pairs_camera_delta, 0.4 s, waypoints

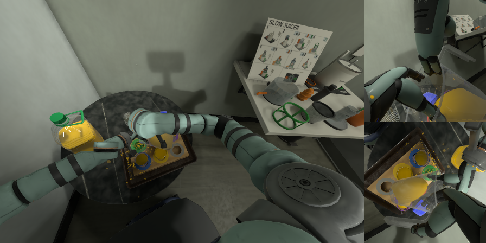R -86 31 554, 55 -7 83, -80 27 54, 44, tips 12 11 105, 19 67 106, 3 70 106. L -161 56 593, 47 27 84, -15 96 -23, 81, tips 13 8 104, 17 -91 103, 3 -93 104. Base. Head -29 39. Camera 1171, 17 -54 -83

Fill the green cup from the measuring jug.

R: position x=+18 y=+3 z=+1 rotation rx=+0.8 ry=-10.6 rz=+6.5 grip=-14 thumb thumb_x=+5 thumb_y=+34 thumb_z=-10 index index_x=-1 index_y=-24 index_z=-5 middle middle_x=+0 middle_y=-17 middle_z=-4 | L: position x=+8 y=-6 z=-9 rotation rx=-0.4 ry=-10.2 rz=+6.6 grip=-1 thumb thumb_x=+2 thumb_y=+28 thumb_z=-17 index index_x=+1 index_y=-1 index_z=-1 middle middle_x=-5 middle_y=-28 middle_z=-14 | base forward=+0 left=+0 turn_left=+0.0 | head pan=+0.2 tilt=+0.0
